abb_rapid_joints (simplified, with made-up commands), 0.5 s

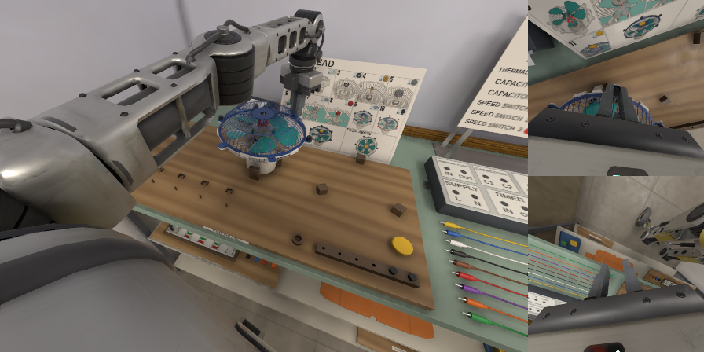R joints 84 108 -55 140 -66 107 -13, 208 -366 262, 1 -1 -100, -76 65 -1, 25. L joints 93 11 -97 16 -83 91 -14, 634 257 170, 1 0 -100, -33 -95 0, 12. Torso joints 425. Base. Head 32 47. Camera 107 42 478, 58 36 -73, 53 -85 0
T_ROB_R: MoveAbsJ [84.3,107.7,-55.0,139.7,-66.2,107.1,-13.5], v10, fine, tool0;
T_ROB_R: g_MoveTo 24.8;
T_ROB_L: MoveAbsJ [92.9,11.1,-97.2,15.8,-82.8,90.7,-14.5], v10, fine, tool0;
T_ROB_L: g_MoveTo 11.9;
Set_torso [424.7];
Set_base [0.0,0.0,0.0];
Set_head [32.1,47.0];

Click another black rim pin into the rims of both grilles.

T_ROB_R: MoveAbsJ [84.3,107.5,-54.9,139.5,-66.1,107.2,-13.4], v10, fine, tool0;
T_ROB_L: MoveAbsJ [93.5,13.1,-97.2,19.7,-82.7,91.3,-12.6], v40, fine, tool0;
T_ROB_L: g_MoveTo 0.0;
Set_base [-0.1,0.0,0.0];
